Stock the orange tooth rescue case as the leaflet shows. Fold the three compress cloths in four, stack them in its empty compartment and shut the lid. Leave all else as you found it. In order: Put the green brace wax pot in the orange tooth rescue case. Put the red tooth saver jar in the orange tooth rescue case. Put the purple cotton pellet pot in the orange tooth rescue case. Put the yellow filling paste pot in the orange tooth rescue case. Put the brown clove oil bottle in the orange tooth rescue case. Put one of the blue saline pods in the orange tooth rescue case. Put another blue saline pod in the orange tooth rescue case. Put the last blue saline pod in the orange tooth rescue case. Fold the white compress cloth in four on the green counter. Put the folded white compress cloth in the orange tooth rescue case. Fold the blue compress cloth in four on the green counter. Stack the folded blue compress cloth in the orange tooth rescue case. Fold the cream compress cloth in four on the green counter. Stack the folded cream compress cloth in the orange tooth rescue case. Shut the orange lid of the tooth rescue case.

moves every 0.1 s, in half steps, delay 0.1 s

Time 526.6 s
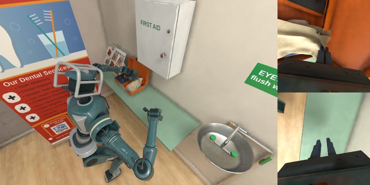C543 R529704394519588544536453580019e501669298 L493707527554575540560433545003e390668521

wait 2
L498500499501500498500
L495500497
L491502492501502498500
L486502488501502498500
L482502488504500498500
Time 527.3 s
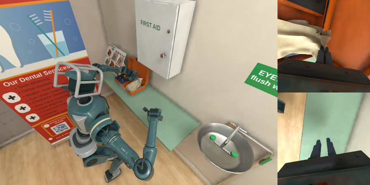C543 R529704394519588544536452580019e501669298 L492707526555574540559432544003e389668521

L480502487504500498500
L481504485502500497500
L481506485502500497500
L480508487502500497500
L480508487502500497500
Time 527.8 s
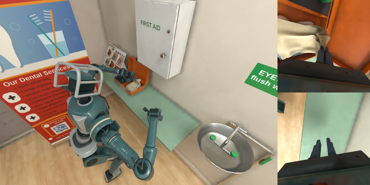C543 R529704394519588544536452580019e501669298 L487708522557571542557430542003e384670521

L482510488502500497500
L483512486502502497500
L483512486502500497500
L482512488502500497500
L483514489503500495500
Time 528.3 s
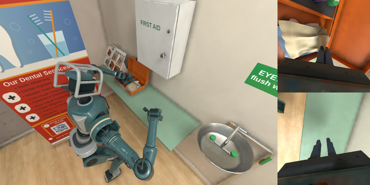C543 R529704394519588544536452580019e501669298 L481711518559568543555427540003e379672522

L483514489503500495500
L484516487503500495500
L486516488503500495500
L488516492
L490516493
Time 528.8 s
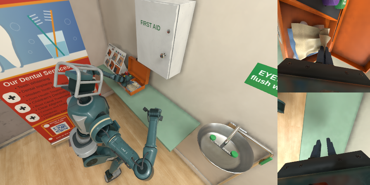C543 R529704394519588544536452580019e501669298 L477715515562564545551423538003e375675522

L493512496
L497508498
L498504499
hold
hold
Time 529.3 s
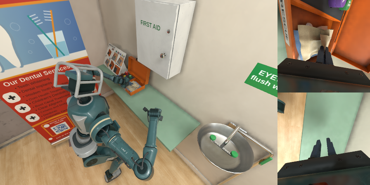C543 R529704394519588544536452580019e501669298 L476717514562564545552423538003e375676522

hold
L503496502500500500513
L507490504500500500525
L508488506
L507488504500500500535e507488500
L507490504
